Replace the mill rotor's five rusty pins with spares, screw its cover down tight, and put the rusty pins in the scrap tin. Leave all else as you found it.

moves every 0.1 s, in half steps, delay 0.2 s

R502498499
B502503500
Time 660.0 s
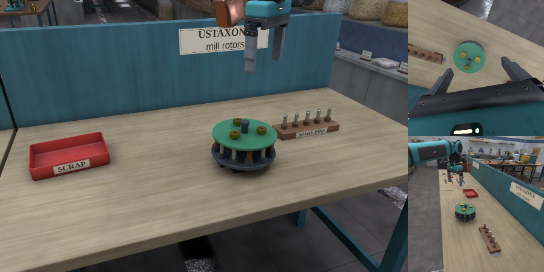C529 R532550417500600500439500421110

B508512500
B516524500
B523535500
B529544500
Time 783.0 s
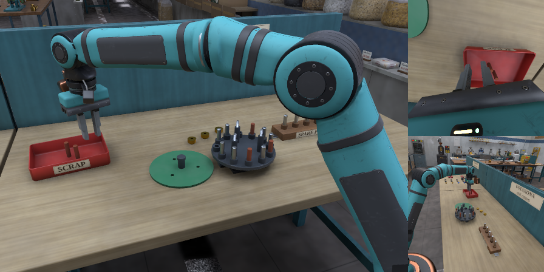C529 R428603434500600500425500434022

R683488472502496499500
R683490472
R683490472
R685490471499498498500
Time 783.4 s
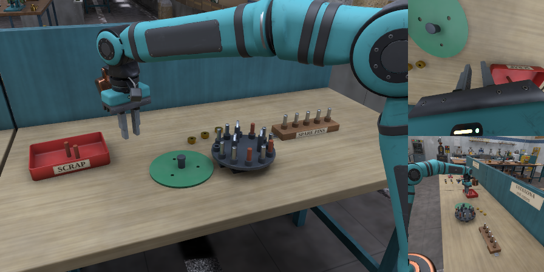C529 R455600430499600500426499433022

R683490472499496498500
R682490471
R682492471500496500500
R682492471
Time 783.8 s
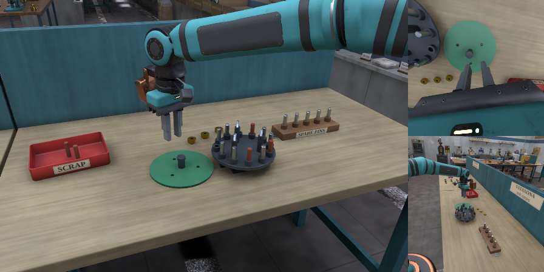C529 R483599426500600500427500432022

R676498471
R664506473501498497500
R632518478501498497500
R591530485
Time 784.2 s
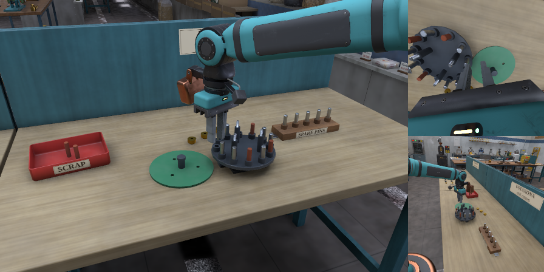C529 R511598422499600500428499431022

R552536492
R525540496
R510534497500498500500
R504524498
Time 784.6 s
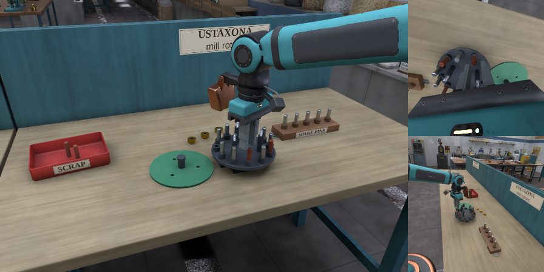C529 R528602419500600500429500430022

R502512499
hold
hold
hold
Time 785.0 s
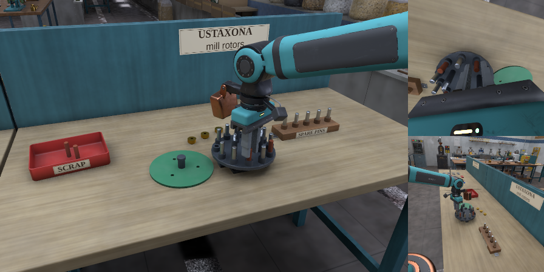C529 R529607419500600500429500429022

hold
hold
R499498498
R498500496
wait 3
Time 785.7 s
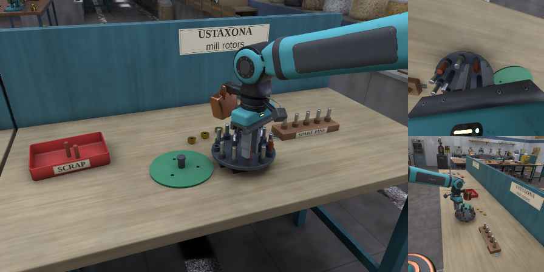C529 R529607419500600500429500429022

R502498499500500500478
hold
hold
hold
R501492497
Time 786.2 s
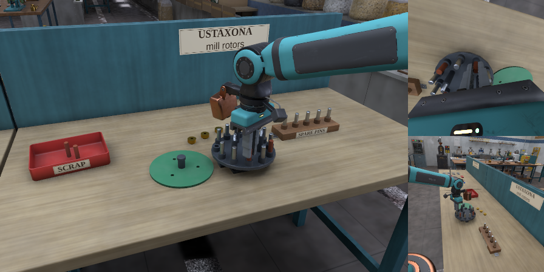C529 R529608419500600500429500429011

R501468497500504500500
R495438498500508500500
R474406502500520500500
R443388507500532500500
R398402511500542500500
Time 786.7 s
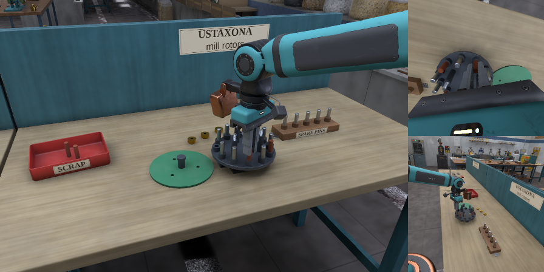C529 R529604418500600500428500430010

R361430517500548500500
R332468518500550500500
R319496520500552500500
R315516520500552500500
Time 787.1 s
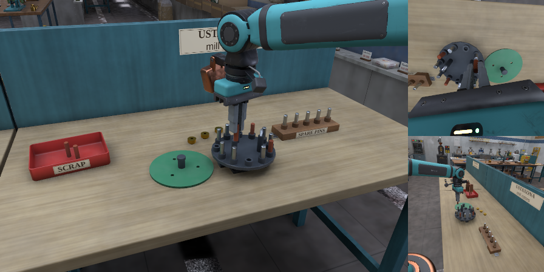C529 R517589420500600500416500445010

R315526520501552502500
R315530520501552502500
R317532519501552502500
R317532519499552503500
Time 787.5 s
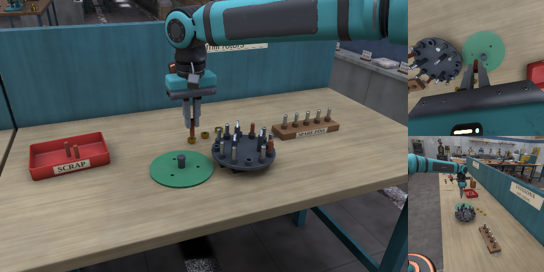C529 R489590423501600500405501470010

R318532521499550503500
R318532521499550503500
R318532521500552500500
R317532519500552500500
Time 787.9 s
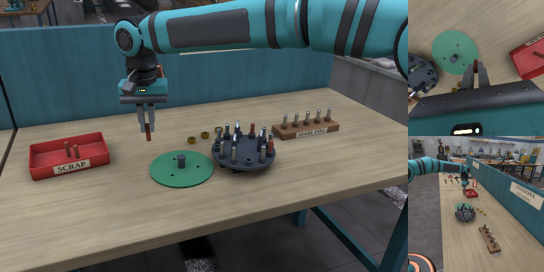C529 R464594426501600500400501494010

R318534521500552500500
R319534520501550502500
R327536521501550502500
R350536518501544502500
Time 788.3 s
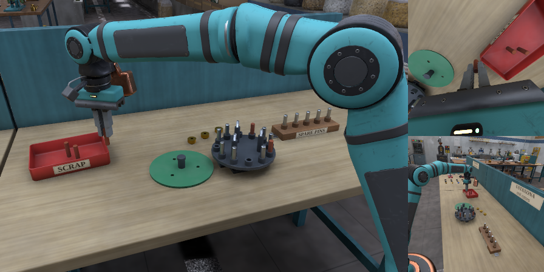C529 R436599430501600500402501521010

R381538513499534503500
R426542508499522503500
R464548505
R487550502
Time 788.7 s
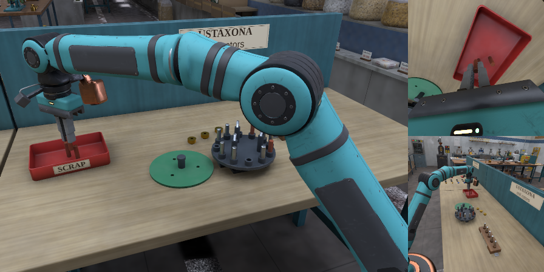C529 R407606433501600500412501547010

R498544501500502500500
R500532500
hold
hold
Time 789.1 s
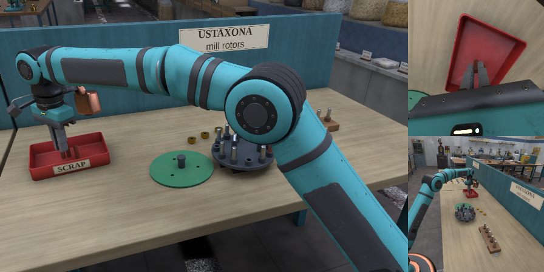C529 R402614433500600500414500552010

hold
hold
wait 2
R504496500
R505496502
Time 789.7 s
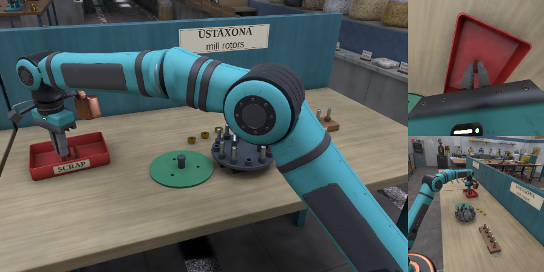C529 R402616433500600500415500552010

hold
hold
R503496501
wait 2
R503496501500500500511
hold
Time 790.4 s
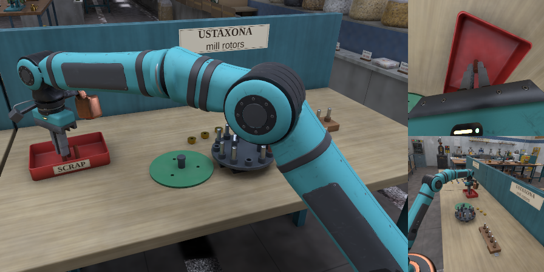C529 R403616434500600500415500552010

hold
hold
R503484501
R504458500501498502500
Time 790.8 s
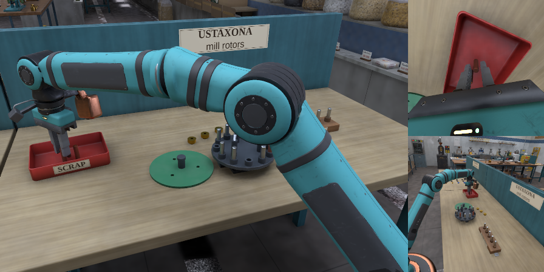C529 R403616434500600500415500552021

R524434503501492502500
R560418508500482500500
R602420516500472500500
R641430523500466500500
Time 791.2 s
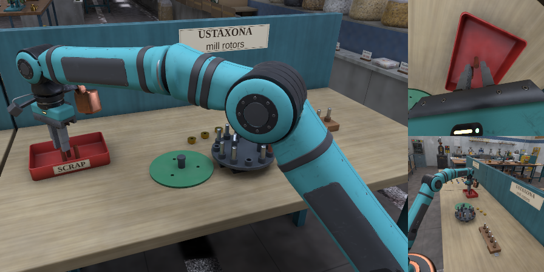C529 R404611434500600500414500550021

R668448527500462500500
R682460527500460500500
R687470529500458500500
R689474528500458500500
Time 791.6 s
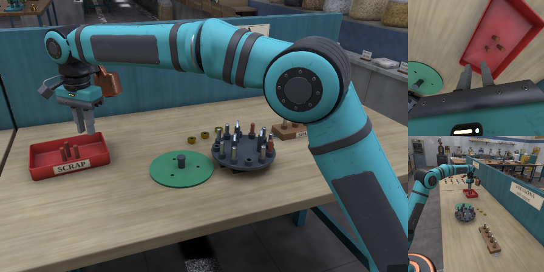C529 R424601437500600500406500534021

R689476528500458500500
R689478528500458500500
R689478528502458499500
R687478529502458499500
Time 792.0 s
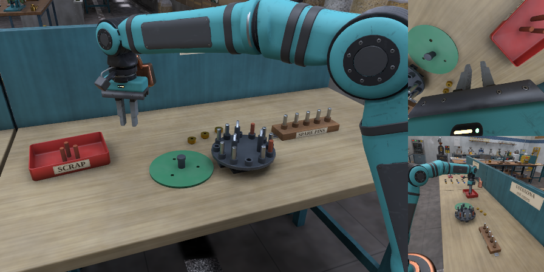C529 R453597441499600500401499512021

R687478529502458499500
R686478527501458497500
R688478526499458498500
R688478526499458498500
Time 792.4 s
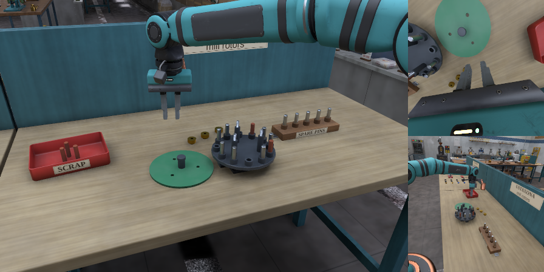C529 R481594446499600500401499490021

R689484528500458500500
R689494528502458499500
R676516525502458499500
R657542522501462497500
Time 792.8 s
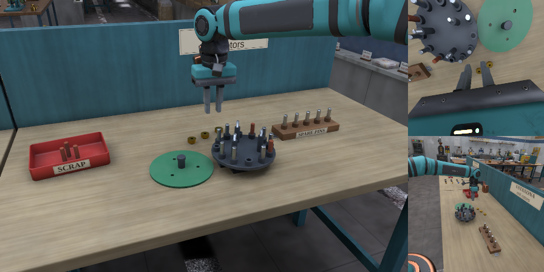C529 R510592450499600499405499468021

R618560516501468497500
R574566509501476497500
R538560503
R513552500502492499500
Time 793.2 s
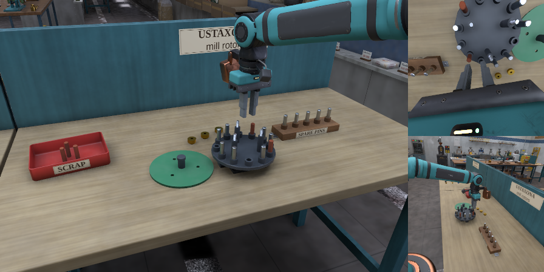C529 R533598454500600500414499450021

R504540500
R502528499
hold
hold
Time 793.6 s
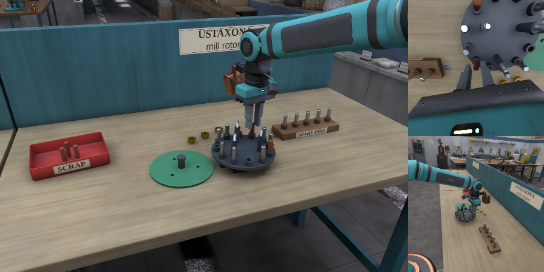C529 R536606454500600500416500446021

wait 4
R500498496
R498498496
hold
R498498496
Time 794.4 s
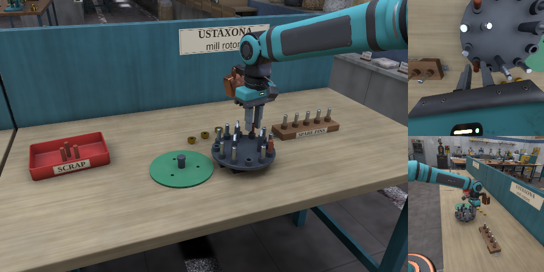C529 R536607454500600500416500446021

hold
hold
hold
R501498497500500500478
hold
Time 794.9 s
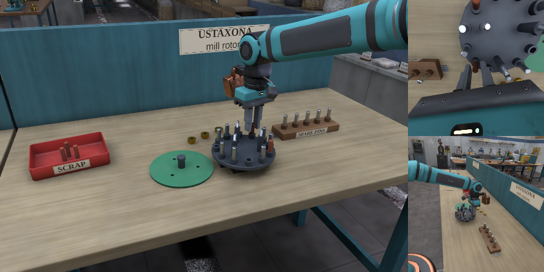C529 R535607454500600500416500446021

hold
hold
R501492497
R499470498
R494444496
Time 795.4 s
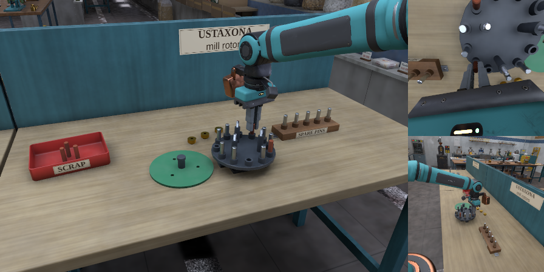C529 R536607454500600500416500446010

R466420495
R431414492500498500500
R387430490500496500500
R355456488
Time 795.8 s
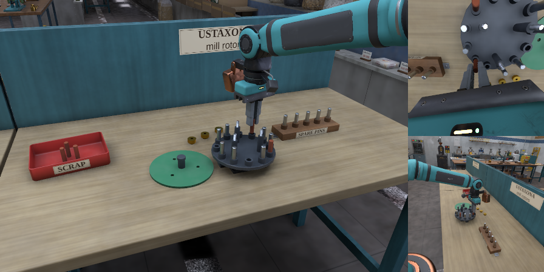C529 R535601454500600500416500446010

R334482486498496501500
R324500484
R319512484499496503500
R319518484
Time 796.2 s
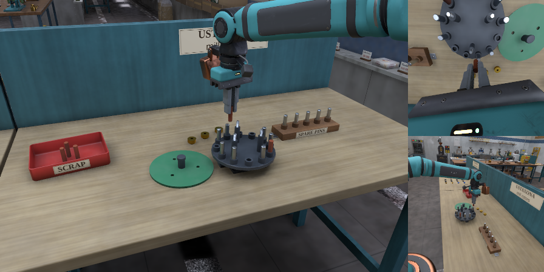C529 R515593453501600500417501444010

R319522484501496502500
R319524484501496502500
R319524484
R320522486501496502500
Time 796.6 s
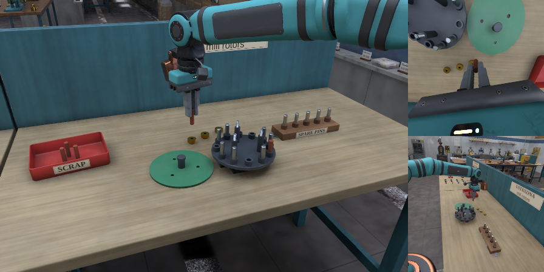C529 R488595451500600500418500443010

R320522486498496501500
R320522486
R320524486498496501500
R322524485
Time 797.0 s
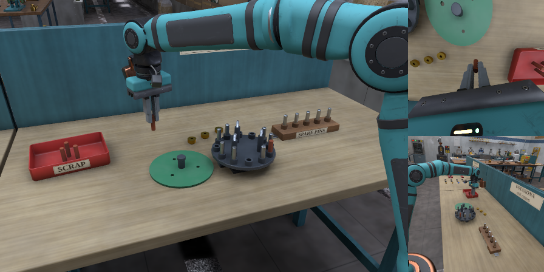C529 R460599449500600500419501441010

R326526485501496502500
R334528487
R360528488501496502500
R391530492
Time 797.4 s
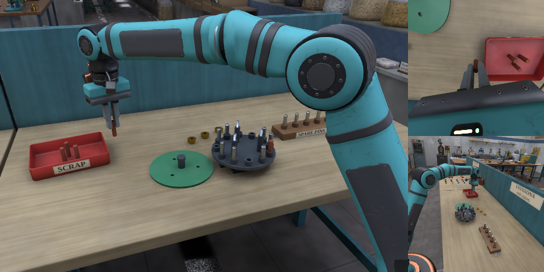C529 R433603447501600500420500439010

R434538493
R467546497
R490548498
R497544499
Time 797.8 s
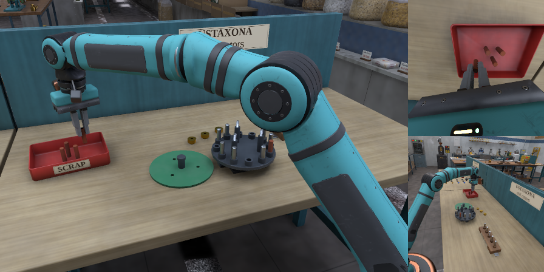C529 R414607445501600500421500438010

R502530499
hold
hold
hold
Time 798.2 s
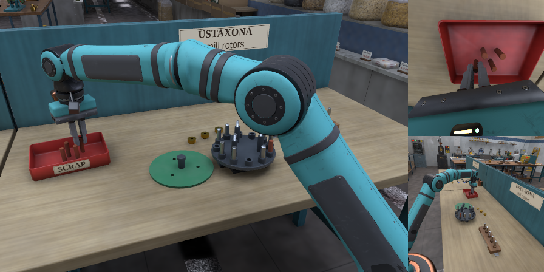C529 R411615445500600500422500438010

hold
hold
R503498501
R504496503
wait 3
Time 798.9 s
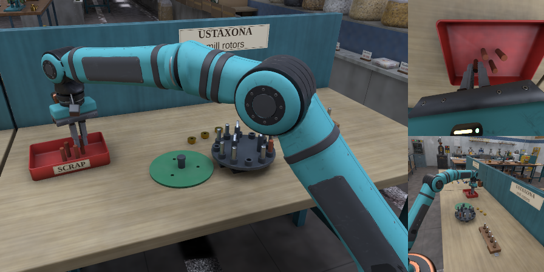C529 R411616445500600500422500438010

R503498501500500500511
hold
hold
hold
R502492499
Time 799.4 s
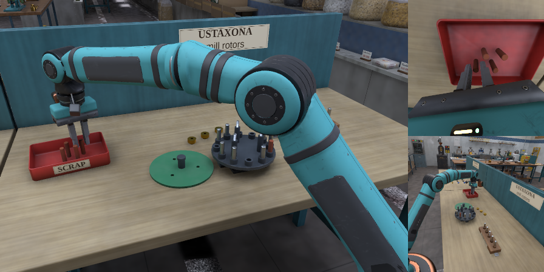C529 R412616446500600500422500438021

R504470498
R510446497
R542424494
R579418492
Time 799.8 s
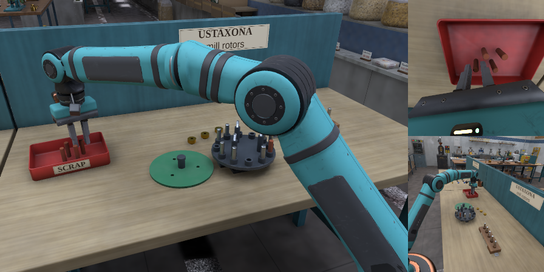C529 R412616446500600500422500438021

R625426486
R656438481500502500500
R675454479
R683466477
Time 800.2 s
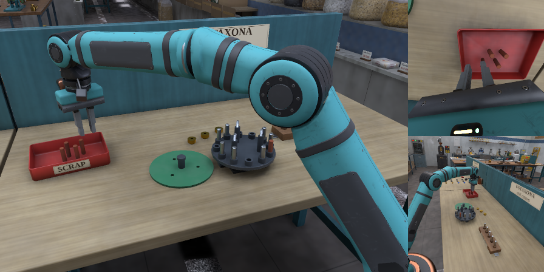C529 R420605444500600500422500438021

R686472478500502500500
R689476479
R688478477
R690478476
